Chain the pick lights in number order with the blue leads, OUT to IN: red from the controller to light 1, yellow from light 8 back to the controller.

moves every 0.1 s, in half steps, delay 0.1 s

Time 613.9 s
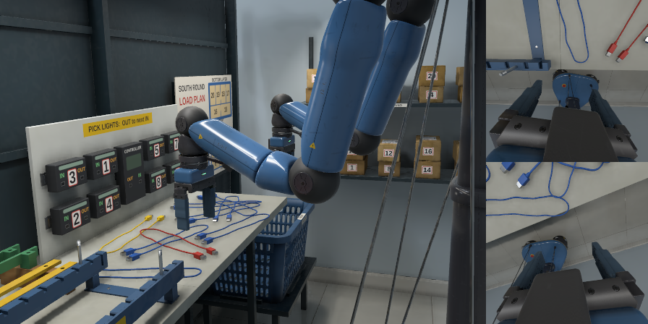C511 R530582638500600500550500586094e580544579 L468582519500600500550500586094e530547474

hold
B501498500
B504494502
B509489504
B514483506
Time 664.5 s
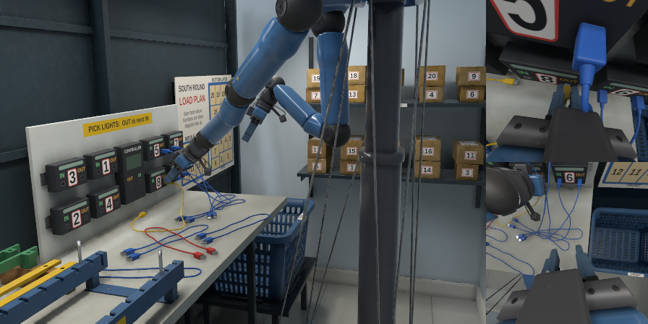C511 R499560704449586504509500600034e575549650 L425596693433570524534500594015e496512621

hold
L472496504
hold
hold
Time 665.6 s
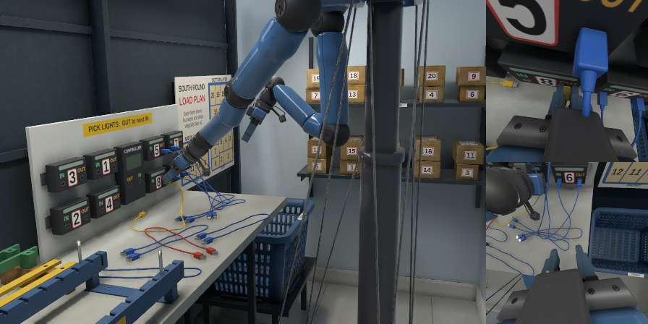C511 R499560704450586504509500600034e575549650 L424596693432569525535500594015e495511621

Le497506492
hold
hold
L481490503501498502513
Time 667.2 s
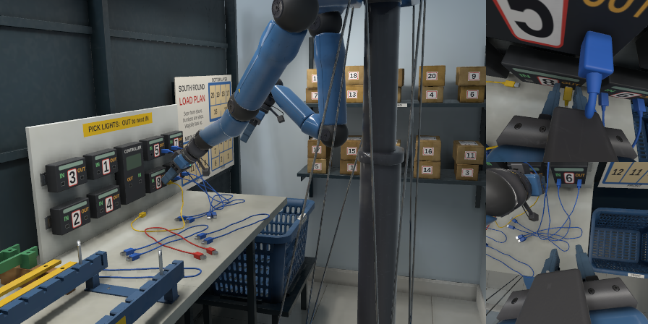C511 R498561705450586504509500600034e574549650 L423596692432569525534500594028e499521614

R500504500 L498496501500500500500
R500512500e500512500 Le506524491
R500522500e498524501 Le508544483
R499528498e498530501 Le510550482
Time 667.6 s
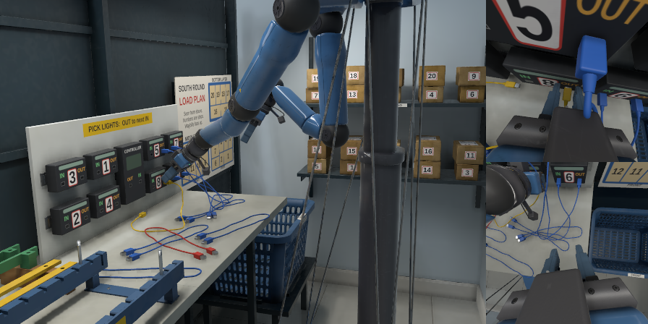C511 R498562705450586504509500600034e575550650 L423595693432568525534500594028e499522614

R499530498e500532500 Le509550485
R502534499e500536500 Le507550486
R500534500e500536500 Le507548488
R500530500e498532501 Le505542492
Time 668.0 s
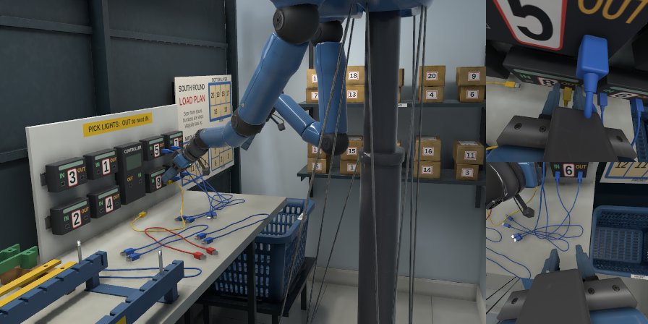C511 R498571704450586504509500600034e575560650 L423595692432569525534500594028e501536610

R500526500e500528500 Le503534493
R500520500e500520500 L500500500
R500510500e500510500
hold
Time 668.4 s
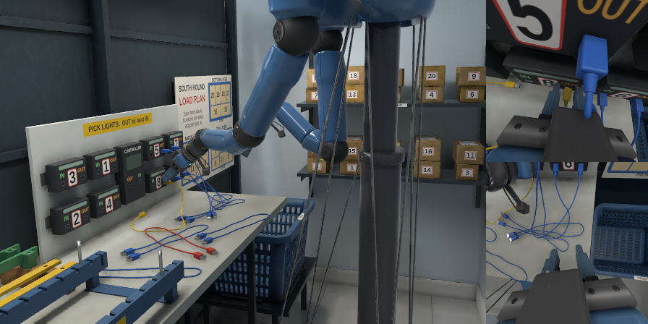C511 R498576704450586504509500600034e574564650 L423595693432569525534500594028e502542609

hold
L511502498
L517504496501500497500
L514504496
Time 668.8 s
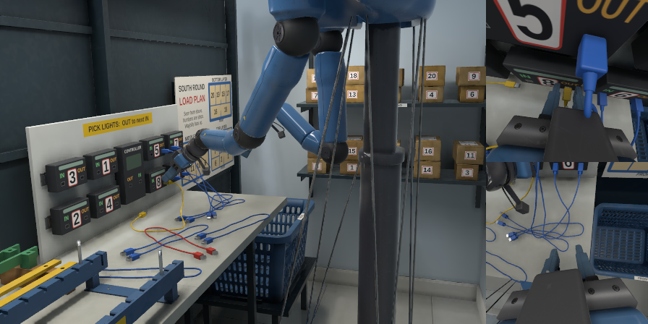C511 R498576705450586504509500600034e574564650 L425595692432569525534500594028e503543608

L506502498499500498500
hold
hold
hold
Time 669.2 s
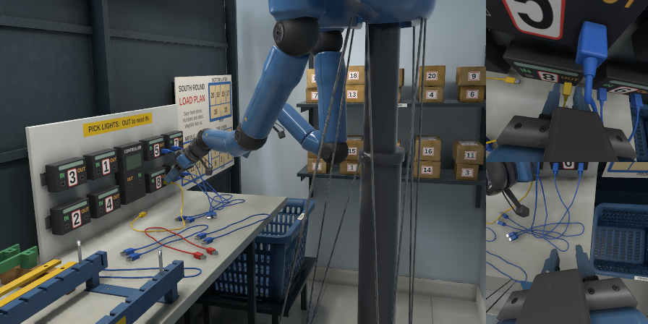C511 R498576704450586504509500600034e575564650 L426595692433570525534500594028e503543608

L500508500500500500506
L503516501500500500472
L503512501
hold
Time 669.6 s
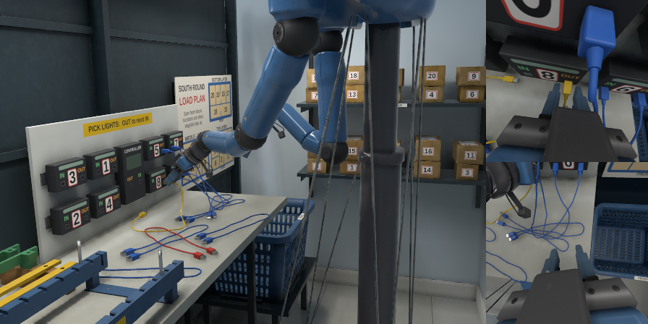C511 R498576704450586504509500600034e575564650 L426598692433570525534500594034e503542608

hold
hold
hold
hold
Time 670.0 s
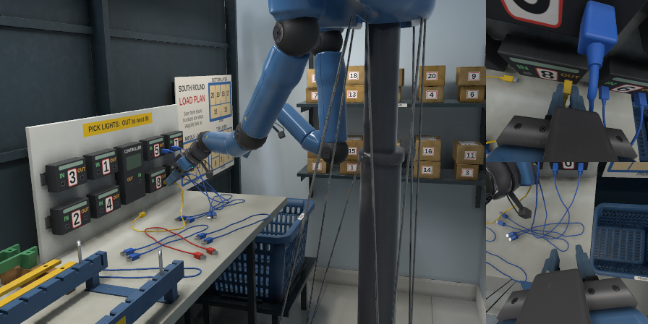C511 R498576705450586504509500600034e575564650 L426598692433570525534500594015e503542608

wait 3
L489500505499500503500
L477502508
L475504509502500503500
L477502508502500503500
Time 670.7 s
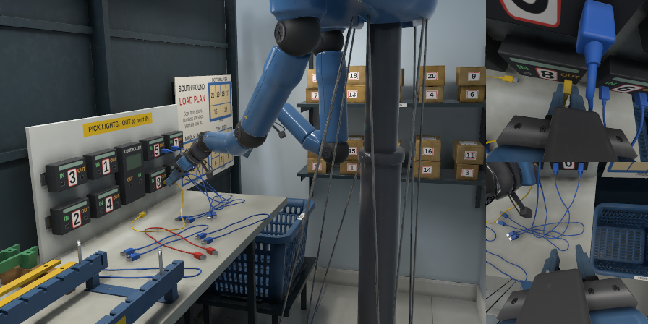C511 R499575704450586504509500600034e575564650 L426598692432570524534500594015e502541610

hold
R492504503
L481502508
L491500504501500502500
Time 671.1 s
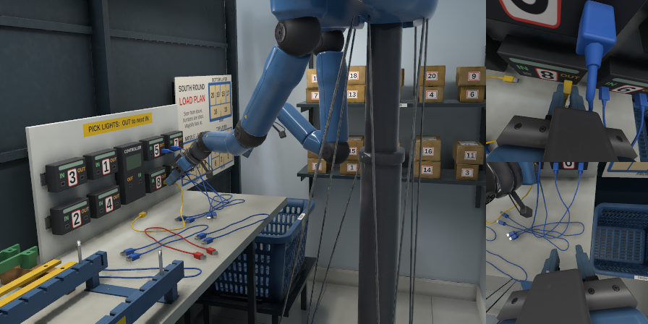C511 R499575704450586504509500600034e575564650 L426598692432569524534500594015e502541610

L500498500500500500500
L503498498
L502498499500500500500
L502498499
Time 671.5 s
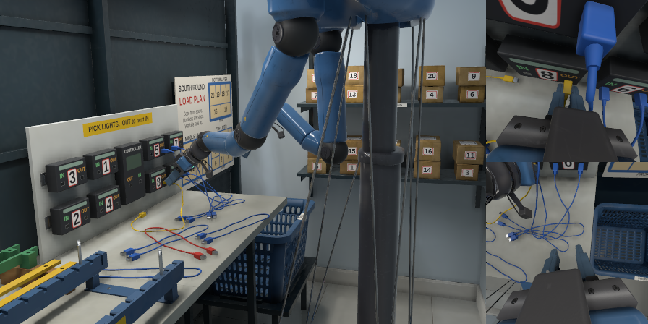C511 R498576705450587504509500600034e574564650 L426598692433570524534500594015e503542609

hold
L500498500500500500500
L491500504499500496500
L482502505497500492500
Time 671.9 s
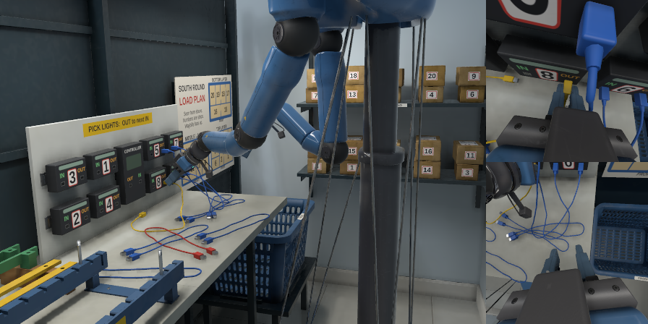C511 R498576704450586504509500600034e575564650 L426598692433570524534500594015e502541609

L480502506498502494500
hold
hold
L494502502500500500500
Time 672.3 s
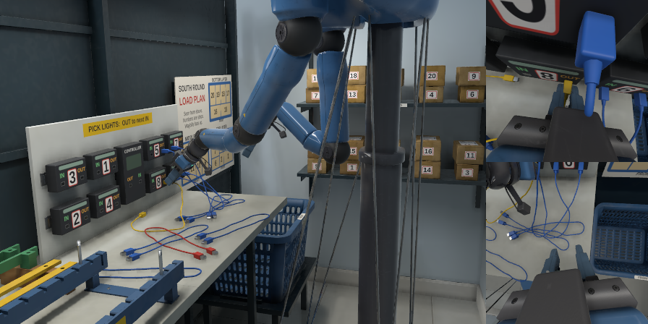C511 R499576704450586504509500600034e575564650 L426598692436573524535500594015e501540610

L502500499499500498500
L503498498
hold
hold
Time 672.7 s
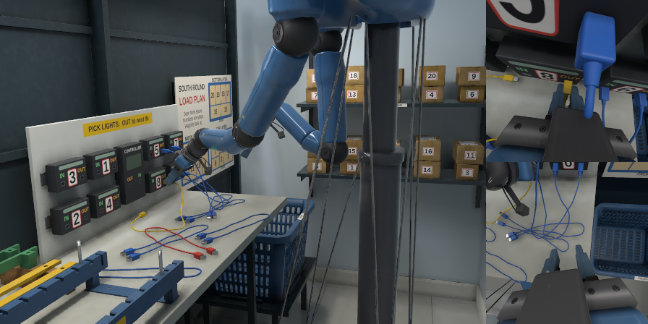C511 R498576705450586504509500600034e574564650 L426598692437574523535500594015e502541610

hold
hold
L502498499500500500511
hold
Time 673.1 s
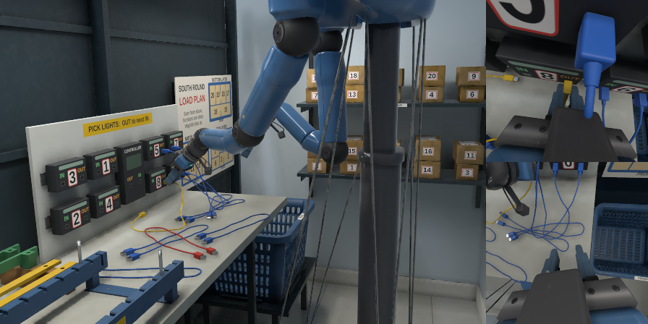C511 R498576705450586504509500600034e575564650 L426598692437574523535500594015e502541610

hold
hold
hold
hold
